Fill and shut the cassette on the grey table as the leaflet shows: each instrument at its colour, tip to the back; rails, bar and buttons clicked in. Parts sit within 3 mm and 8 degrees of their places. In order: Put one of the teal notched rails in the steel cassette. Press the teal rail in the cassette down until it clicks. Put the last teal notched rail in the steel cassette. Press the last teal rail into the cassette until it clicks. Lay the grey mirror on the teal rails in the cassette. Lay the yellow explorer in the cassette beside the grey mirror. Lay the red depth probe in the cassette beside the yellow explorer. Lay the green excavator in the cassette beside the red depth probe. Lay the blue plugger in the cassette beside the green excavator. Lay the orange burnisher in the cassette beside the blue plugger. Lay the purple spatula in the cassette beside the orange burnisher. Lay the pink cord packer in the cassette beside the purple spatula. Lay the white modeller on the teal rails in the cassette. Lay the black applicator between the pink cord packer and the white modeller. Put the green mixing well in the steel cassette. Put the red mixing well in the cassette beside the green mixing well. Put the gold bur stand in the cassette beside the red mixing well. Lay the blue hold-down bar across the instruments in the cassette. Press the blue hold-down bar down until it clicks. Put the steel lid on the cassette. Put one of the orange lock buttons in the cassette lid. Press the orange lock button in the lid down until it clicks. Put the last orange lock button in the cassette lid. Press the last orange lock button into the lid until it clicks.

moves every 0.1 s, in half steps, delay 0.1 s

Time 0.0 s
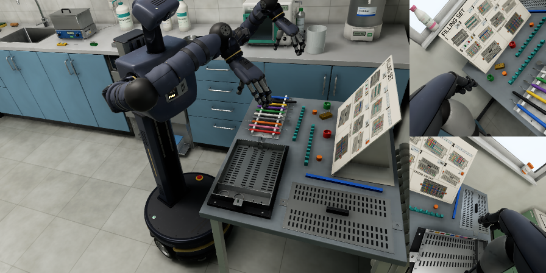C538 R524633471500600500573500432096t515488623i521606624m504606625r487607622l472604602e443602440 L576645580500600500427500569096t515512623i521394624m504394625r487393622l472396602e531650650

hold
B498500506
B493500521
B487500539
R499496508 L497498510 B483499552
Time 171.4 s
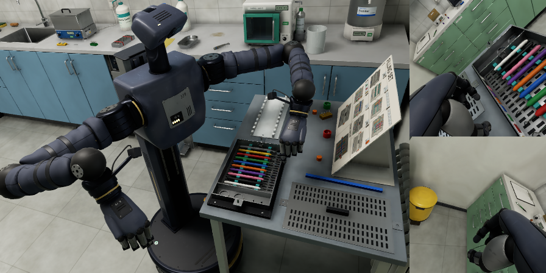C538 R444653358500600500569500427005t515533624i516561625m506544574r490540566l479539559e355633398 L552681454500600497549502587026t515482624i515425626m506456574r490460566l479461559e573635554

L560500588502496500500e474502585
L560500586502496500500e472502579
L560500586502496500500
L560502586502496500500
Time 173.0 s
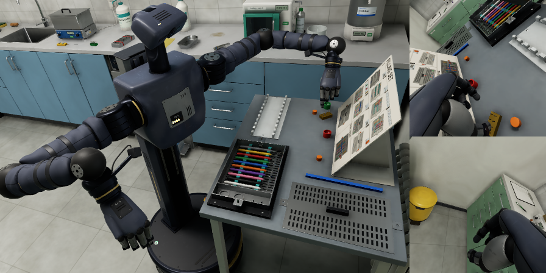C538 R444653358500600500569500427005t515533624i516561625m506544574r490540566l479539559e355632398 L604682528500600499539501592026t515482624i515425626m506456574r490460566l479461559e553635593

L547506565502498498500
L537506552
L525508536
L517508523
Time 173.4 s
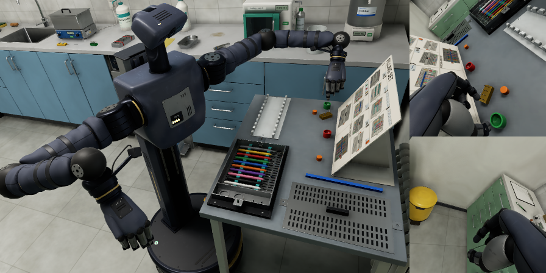C538 R444653358500600500569500427005t515533624i516561625m506544574r490540566l479539559e355632398 L614684542500600499537500593026t515482624i515425626m506456574r490460566l479461559e554635591

L508506511
hold
hold
hold
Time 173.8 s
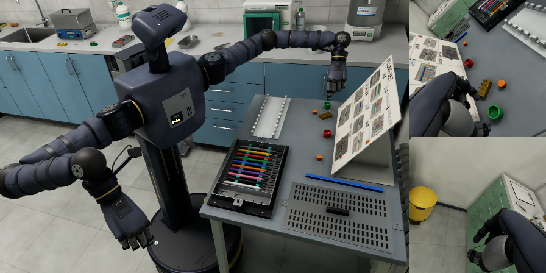C538 R444653358500600500568500427005t515533624i516561625m506544574r490540566l479539559e355632398 L616685544500600500538500593026t515482624i515425626m506456574r490460566l479461559e555635590

L496512499
L494528499
L494534499
L496532499500498502500
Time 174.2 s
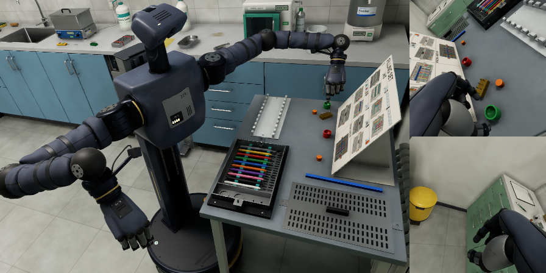C538 R444653358500600500569500427005t515533624i516561625m506544574r490540566l479539559e355632398 L615689544500600500537500593026t515482624i515425626m506456574r490460566l479461559e554635591

L496530499
L498528500
L500524500
L500518500
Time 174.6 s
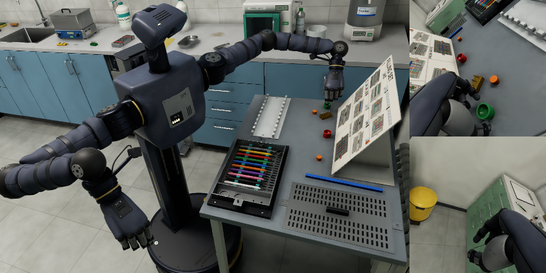C538 R444653358500600500569500427005t515533624i516561625m506544574r490540566l479539559e355632398 L614696544499600500537500593026t515482624i515425626m506456574r490460566l479461559e555636590

hold
hold
hold
Lt500495500i500506500
hold
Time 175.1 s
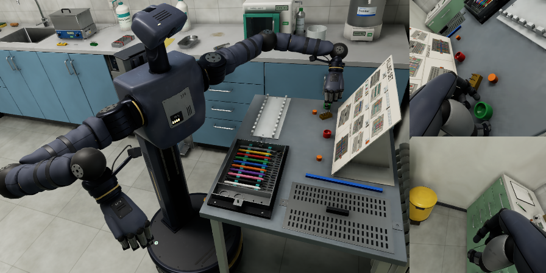C538 R444653358500600500569500427005t515533624i516561625m506544574r490540566l479539559e355632398 L614697544499600500537500593026t515482624i515425626m506456574r490460566l479461559e555636590

Lt500495500i500506500
Lt500496500i500506500
L500500500t500496500i500506500
Li500506499
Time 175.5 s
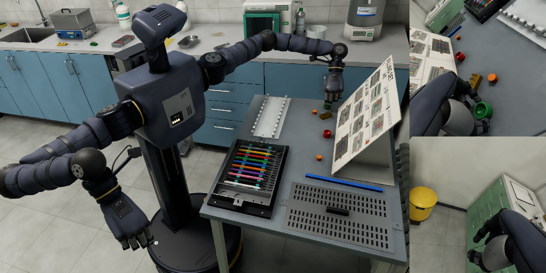C538 R444653358500600500569500427005t515533624i516561625m506544574r490540566l479539559e355632398 L614697544499600500537500593016t515476624i515433626m506456574r490460566l479461559e555636590

Lt500499500i500503499
Lt500495499i500507498m500500499r500500499l500500499
Lt501493498i501507498m500500497r500500497l501500497
Lt501492498i501508498
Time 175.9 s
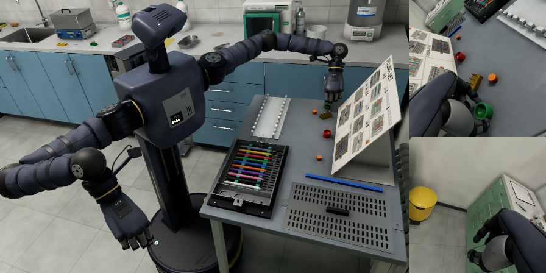C538 R444653358500600500569500427005t515533624i516561625m506544574r490540566l479539559e355632398 L614697544499600500537500593015t515476624i515435625m506456573r490460565l479461558e555636590

Lm500500497r500500497
Lm500500497r500500497l501500498
Lm500500497l500500498
Lm500500497r500500497l500500498
hold
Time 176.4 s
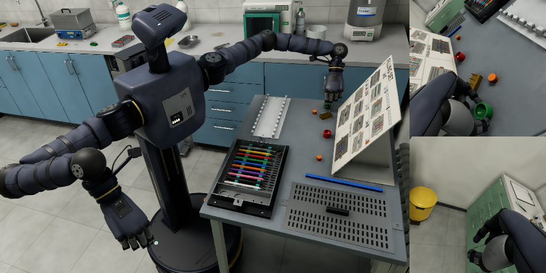C538 R444653358500600500568500427005t515533624i516561625m506544574r490540566l479539559e355632398 L614697544499600500537500593015t515475624i515435625m506456569r490460561l479461555e555636590

L500492500m500500497r500499498l500499498
L500480500
L500464500
L500450500m500499499r500499499l500499499
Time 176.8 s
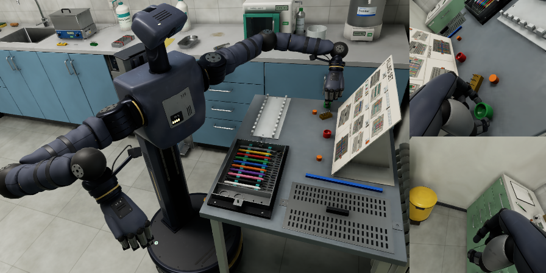C538 R444653358500600500568500427005t515533624i516561625m506544574r490540566l479539559e355632398 L614695544499600500537500593015t515475624i515435625m506456566r490459559l479460553e554636591

L493452495
L482464483
L466476467500498500500
L451484448500494500500
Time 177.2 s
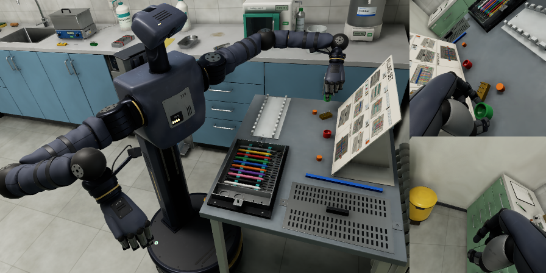C538 R444653358500600500568500427005t515533624i516561625m506544574r490540566l479539559e355632398 L613685542500600500537500593015t515475624i515435625m506455565r490458558l478459552e553635592

L439486435500488500500
L432488427500484500500
L430492425500482500500
L430494423498482500500
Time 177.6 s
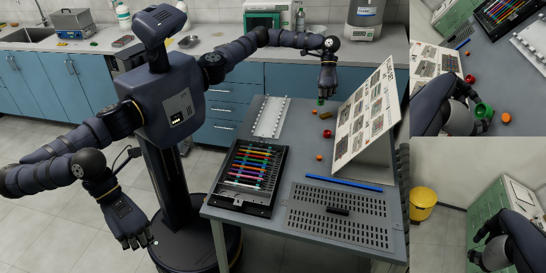C538 R444653358500600500569500427005t515533624i516561625m506544574r490540566l479539559e355632398 L598682527500600501527499596015t515475624i515435625m506455565r490458558l478459552e547633598

L430494423498482500500e493504509
L432496423498482502500
L433496422498482502500
L433498422500482500500
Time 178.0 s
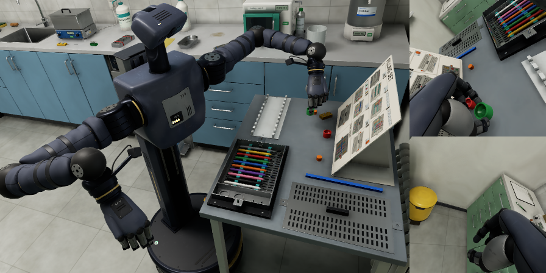C538 R444653358500600500568500427005t515533624i516561625m506544574r490540566l479539559e355632398 L585681512500600500516500599015t515475624i515435625m506455565r490458558l478459552e546633599

L433496422500482500500
L431498421498482500500
L430498423498482500500
L432498423500482500500
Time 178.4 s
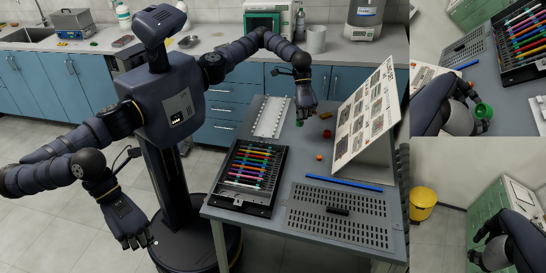C538 R444653358500600500568500427005t515533624i516561625m506544574r490540566l479539559e355632398 L569681494500600500502500600015t515475624i515435625m506455565r490458558l478459552e551634594

L430500423500482502500
L430500425498480502500
L428500427500480500500
L426500427500482500500e556512395
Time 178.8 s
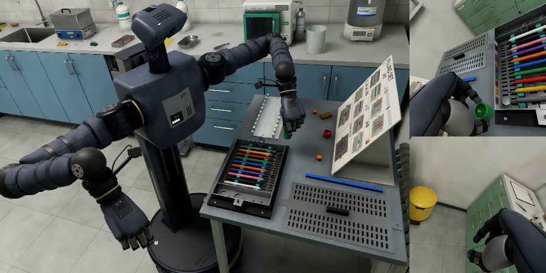C538 R444653358500600500568500427005t515533624i516561625m506544574r490540566l479539559e355632398 L552681475500600500487500599015t515475624i515435625m506455565r490458558l478459552e565638576

L426500427500482500500e551510382
L425500429500482500500
L423502432500482500500
L421502434498480500500
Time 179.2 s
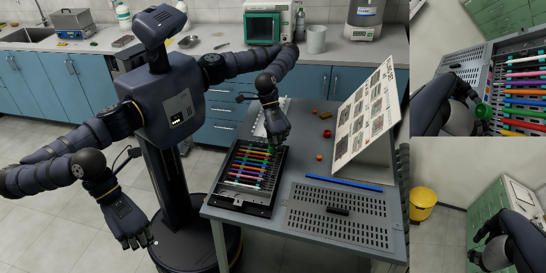C538 R444653358500600500568500427005t515533624i516561625m506544574r490540566l479539559e355633398 L537681461500600500475500597015t515475624i515435625m506455565r490458558l478459552e573640555

L418502436498480500500
L418504438500482500500
L416504439500482500500
L414504439500482500500e454498354
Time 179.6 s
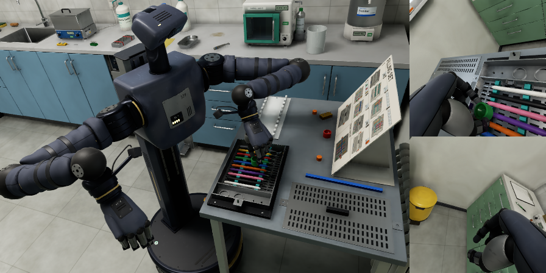C538 R444653358500600500568500427005t515533624i516561625m506544574r490540566l479539559e355633398 L517682445500600500460500592015t515475624i515435625m506455565r490458558l478459552e571644513

L415506443500484500500
L417510448500486500500
L427510457500490500500e444480409
L442510465e453474435
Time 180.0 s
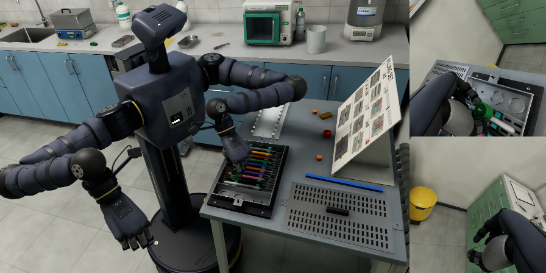C538 R444653358500600500568500427005t515533624i516561625m506544574r490540566l479539559e355633398 L499683433500600500449499586015t515475624i515435625m506455565r490458558l478459552e558642487

L463518476498498500500e469494461
L481530489
L494534497
L500530500
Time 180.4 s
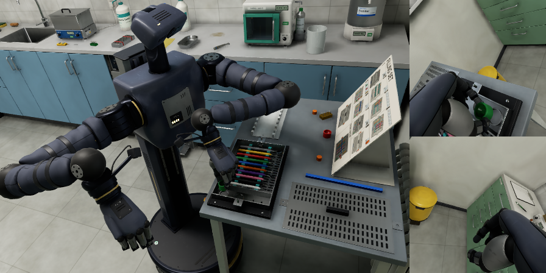C538 R444653358500600500568500427005t515533624i516561625m506544574r490540566l479539559e355632398 L492687429500600500448500585015t515475624i515435625m506455565r490458558l478459552e554642481

L500520502
L500508502
hold
hold
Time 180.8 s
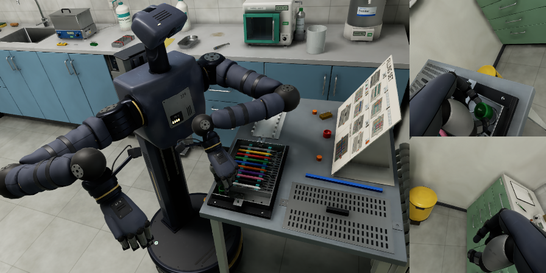C538 R444653358500600500568500427005t515533624i516561625m506544574r490540566l479539559e355632398 L491692429500600500448500585015t515475624i515435625m506455565r490458558l478459552e553645482

L500504500
L500508498
L500508498
L500506500
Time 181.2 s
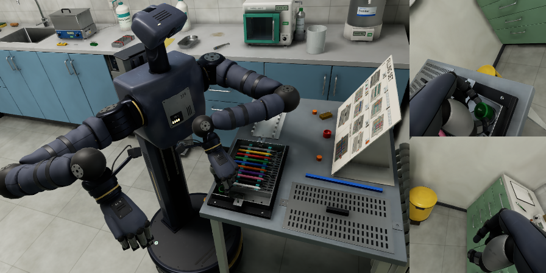C538 R444653358500600500569500427005t515533624i516561625m506544574r490540566l479539559e355632398 L492693429500600500448500585015t515475624i515435625m506455565r490458558l478459552e553646482

L500506502
L500506502
L500506500
L500506500
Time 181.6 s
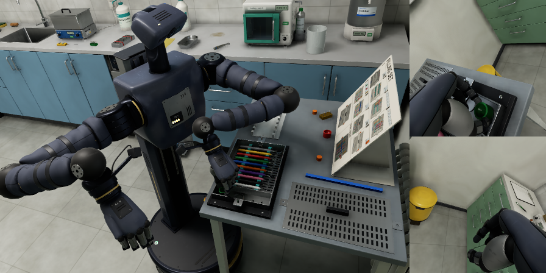C538 R444653358500600500569500427005t515533624i516561625m506544574r490540566l479539559e355632398 L491694429500600500448500585015t515475624i515435625m506455565r490458558l478459552e553646482

hold
hold
hold
L502494500
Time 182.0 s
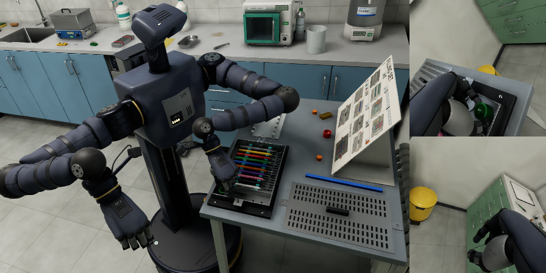C538 R444653359500600500569500427005t515533624i516561625m506544574r490540566l479539559e355632398 L492695429500600499448500585015t515476624i515436625m506455565r490458558l478459552e553647482

L502486500
L500488500
hold
hold
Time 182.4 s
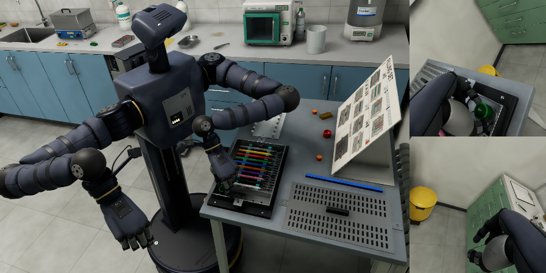C538 R444653358500600500568500427005t515533624i516561625m506544574r490540566l479539559e355632398 L492693429500600500448500585015t515476624i515435625m506455565r490458558l478459552e554646482

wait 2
L500500498
L500502500
L500506500
L500506500
L500506500
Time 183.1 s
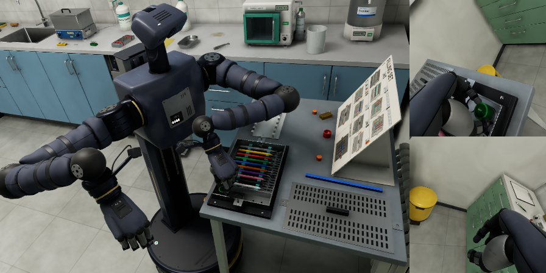C538 R444653358500600500568500427005t515533624i516561625m506544574r490540566l479539559e355632398 L492694429500600500448500585015t515476624i515435625m506455565r490458558l478459552e553646482

L500506500
L500506502
L500504502
L500504500
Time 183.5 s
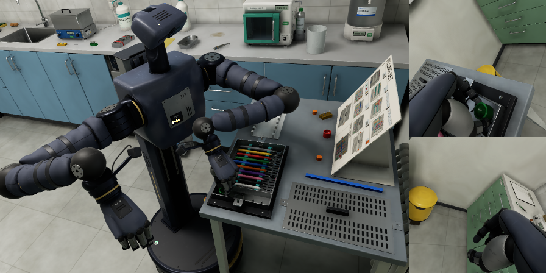C538 R444653358500600500569500427005t515533624i516561625m506544574r490540566l479539559e355632398 L492695429500600500448500585015t515476624i515435625m506455565r490458558l478459552e553647482

hold
Lt500492499i501506499r499499499
L500502500
L500494500
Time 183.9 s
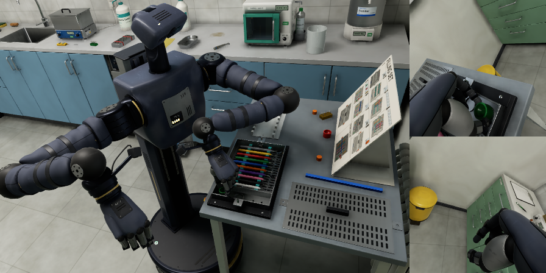C538 R444653359500600500569500427005t515533624i516561625m506544574r490540566l479539559e355632398 L492695429500600499448500585015t515476624i515435625m506455565r490458558l478459552e553647482

L500488500e500488498
L500490500e500488498
hold
hold
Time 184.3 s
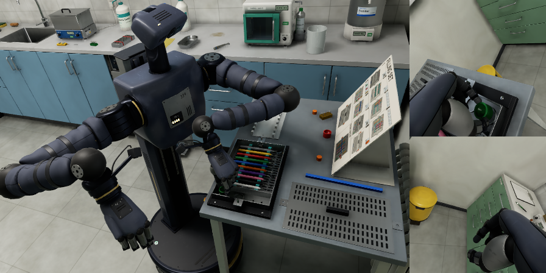C538 R444653358500600500568500427005t515533624i516561625m506544574r490540566l479539559e355632398 L492693429500600500448500585015t514475624i516435626m506455565r490458557l478459552e553645482

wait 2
L500502502
L500504502
L500504500
L500504500
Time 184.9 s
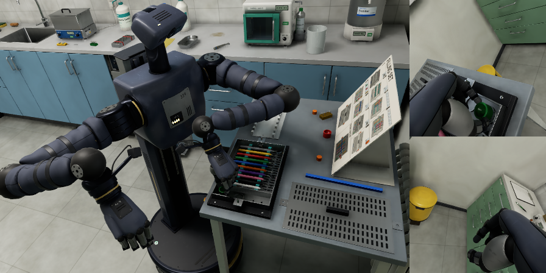C538 R444653358500600500568500427005t515533624i516561625m506544574r490540566l479539559e355633398 L492694429500600500448500585015t514475624i516435626m506455565r490458557l478459552e553645482

L500506500
L500508500
L500508500
Lt502493498
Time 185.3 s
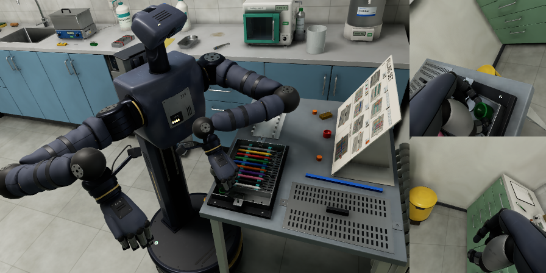C538 R444653359500600500569500427005t515533624i516561625m506544574r490540566l479539559e355633398 L491695429500600499448501585015t514475624i515435626m506455565r490458557l478459552e553646482

hold
hold
L500496500
L500488502
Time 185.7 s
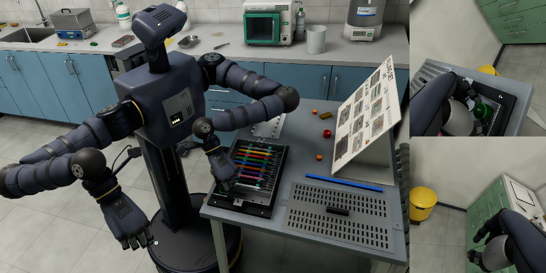C538 R444653358500600500569500427005t515533624i516561625m506544574r490540566l479539559e355633398 L492695429500600499448500585015t514475624i516435625m506455565r490458557l478459552e553646482

hold
L500496500
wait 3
L502500500
L502502500
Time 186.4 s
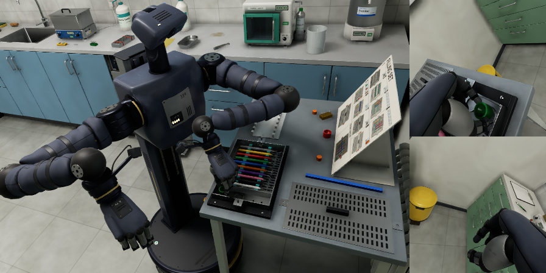C538 R444653358500600500568500427005t515533624i516561625m506544574r490540566l479539559e355633398 L492693429500600500448500585015t515475624i516435626m506455565r490458557l478459552e553646482

L500504500
L500506500
L500506500
L500506502
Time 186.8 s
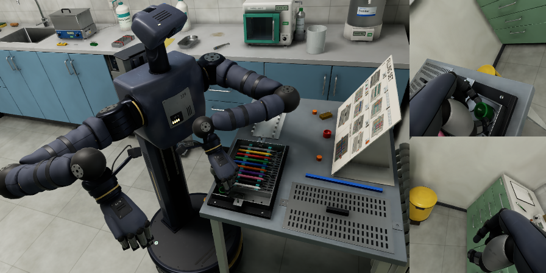C538 R444653358500600500569500427005t515533624i516561625m506544574r490540566l479539559e355633398 L492694429500600500448500585015t515475624i516435626m506455565r490458557l478459552e553646482

L500506502
L500506500
hold
L500504500
